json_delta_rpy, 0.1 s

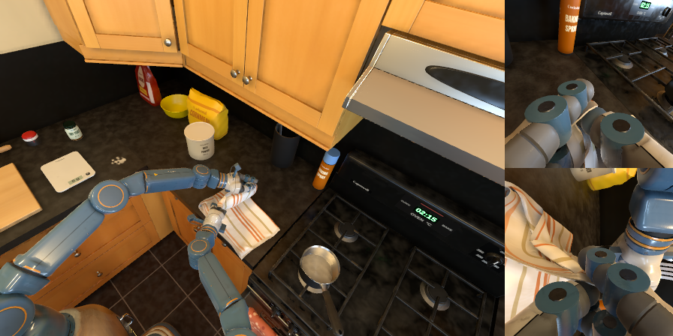R 629 101 1060, 81 51 -29, 37 -6 93, 0, tips 0 4 110, 24 0 115, -22 -8 110. L 795 83 1073, 72 -60 -35, -53 -80 28, 0, tips 0 -1 113, 22 -5 118, -22 -4 117. Camera 296 -293 1870, 53 41 -74, 67 -74 8

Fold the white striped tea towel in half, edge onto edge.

{"right": {"position": {"x": -0.6, "y": -5.5, "z": -6.8}, "rotation": {"roll": 1.2, "pitch": 1.2, "yaw": -0.7}}, "left": {"position": {"x": -1.0, "y": -6.2, "z": -6.8}}}
